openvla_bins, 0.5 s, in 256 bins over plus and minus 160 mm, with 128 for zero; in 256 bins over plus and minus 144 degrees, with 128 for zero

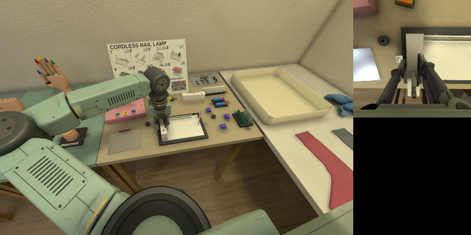R -67 37 636, 0 66 75, 98 -13 12, 27. Base. Camera 545, 0 -66 -75

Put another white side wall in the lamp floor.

128 107 104 128 130 130 81 128 128 128
